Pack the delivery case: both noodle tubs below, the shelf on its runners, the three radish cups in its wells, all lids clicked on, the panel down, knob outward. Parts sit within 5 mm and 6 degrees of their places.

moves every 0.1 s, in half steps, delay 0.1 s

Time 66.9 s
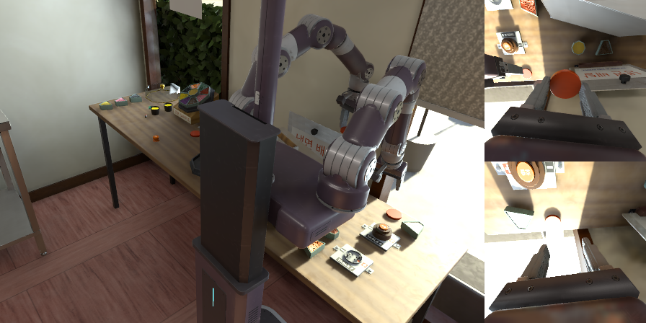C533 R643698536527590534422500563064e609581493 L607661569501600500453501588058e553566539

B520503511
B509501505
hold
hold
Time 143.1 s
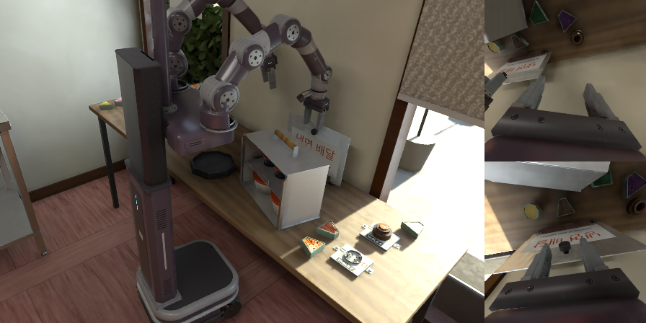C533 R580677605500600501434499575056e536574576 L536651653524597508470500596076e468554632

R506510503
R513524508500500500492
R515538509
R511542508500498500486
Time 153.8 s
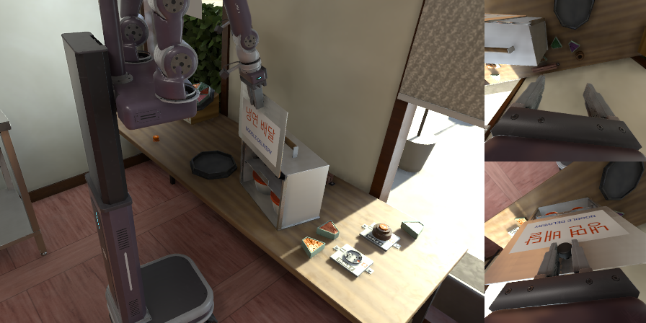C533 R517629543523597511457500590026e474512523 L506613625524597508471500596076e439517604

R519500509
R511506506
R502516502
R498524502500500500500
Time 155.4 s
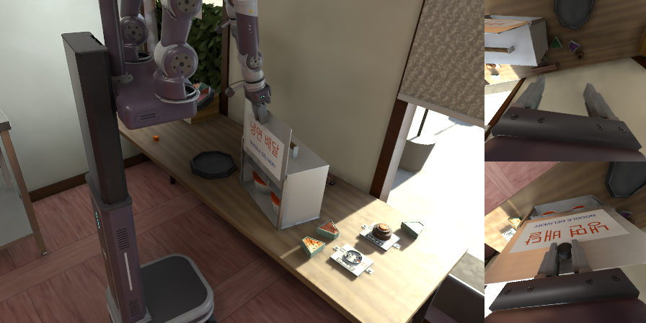C533 R522647546523597511457500590026e490523531 L506614625524597508471500596076e439517604

R496584499
R494586499
R494586499
R494586499
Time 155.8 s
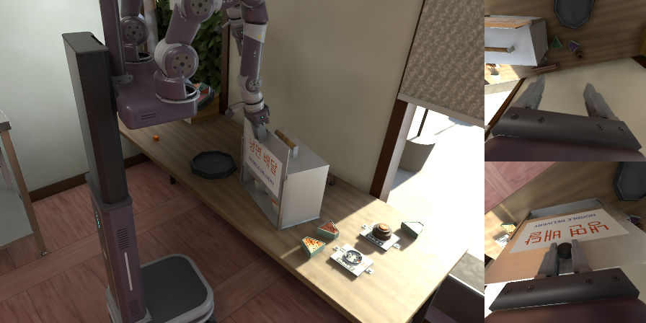C533 R522666546523597511457500590026e502539536 L506613625524597508471500596076e439517604

R496582499
R496570499
R496554499
R496536499
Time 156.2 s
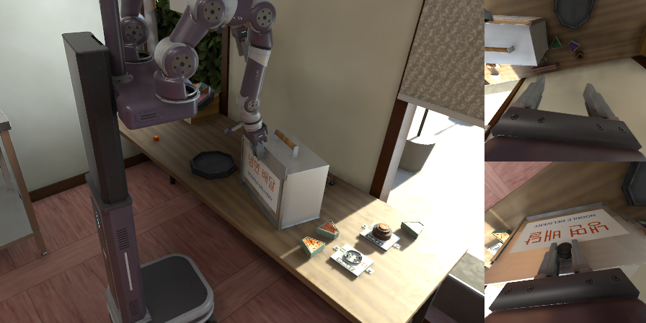C533 R522683546523597511457500590026e510556540 L506614625524597508471500596076e439517604

R496522499
R496508499
hold
hold
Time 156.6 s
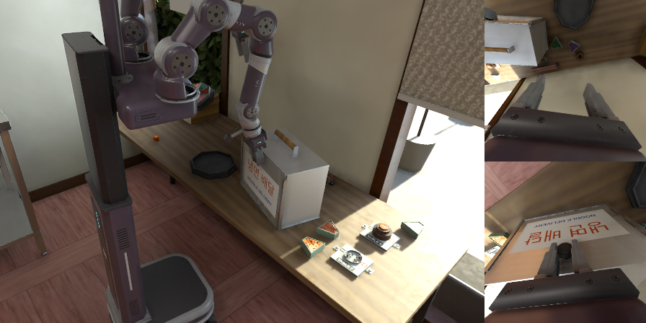C533 R522687546524597511457500590026e512562541 L506613624524597508471500596076e439517604

hold
R498500500498500500530
hold
hold
R498498500500500500500
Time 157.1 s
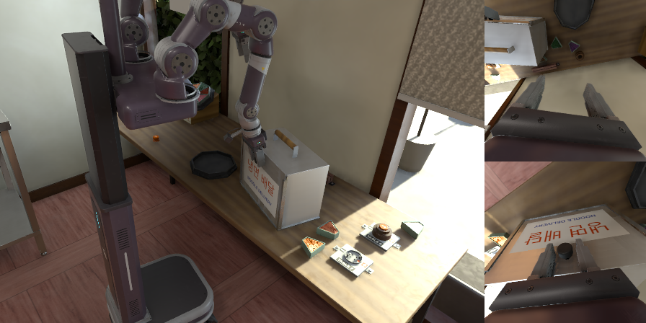C533 R521687546523597511457500590055e512563541 L506614625524597508471500596076e439517604

hold
R491488496
R483474493500500500506
R474454487
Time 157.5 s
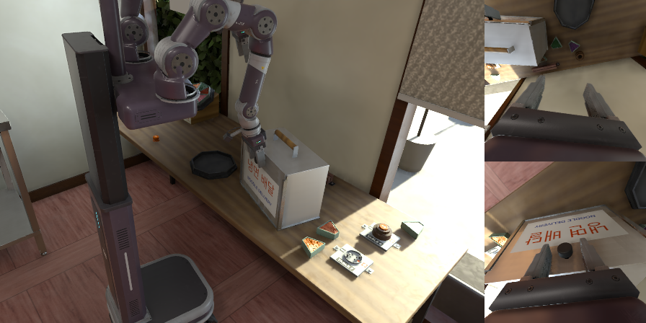C533 R521686545523597511457500590062e512562541 L506614625524597508471500596076e439517604

R470438487500500500515
R473422489
R479412492500500500513
R483414493
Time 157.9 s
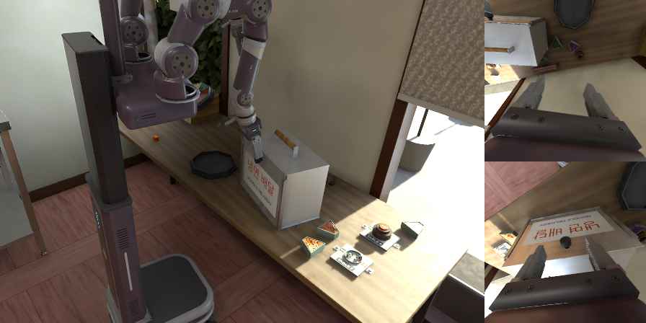C533 R515672543523597511457500590090e507550539 L506613624524597508471500596076e439517604

R487424494500500500504
R491444494
R494464497
R498482500
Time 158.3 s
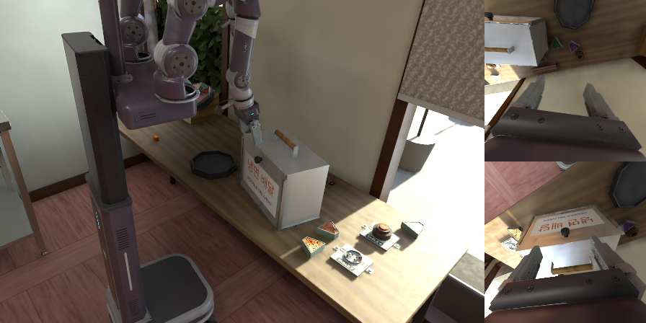C533 R513658542524597511457500590094e498534534 L506613625524597508471500596076e439517604

hold
R498498500
hold
hold
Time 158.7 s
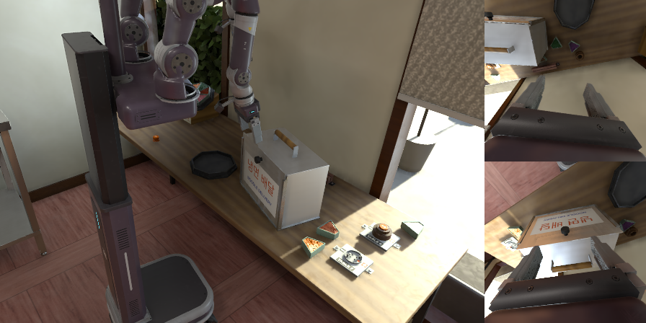C533 R513657542523597511457500590094e496532534 L506614625524597508471500596076e439517604

hold
hold
hold
hold
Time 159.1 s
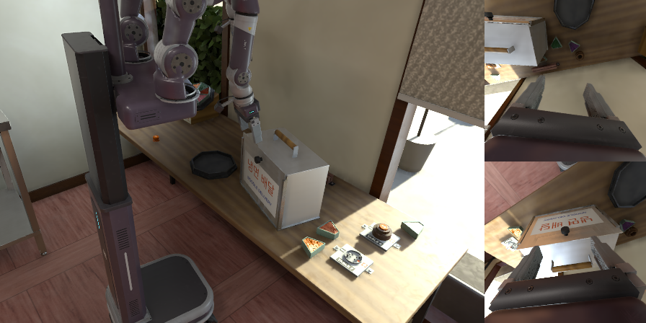C533 R513657542523597511457500590094e496532534 L506613625524597508471500596076e439517604

hold
hold
hold
hold
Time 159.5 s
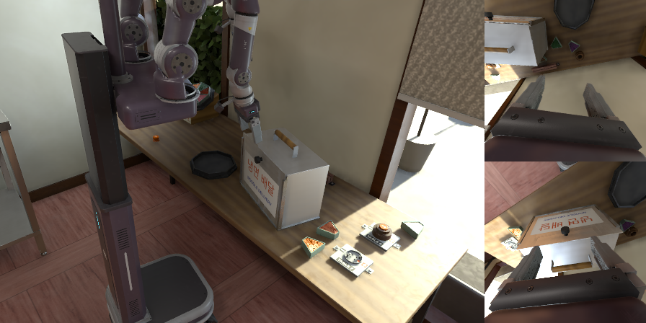C533 R513657542523597511457500590094e496532534 L506614625524597508471500596076e439517604

done
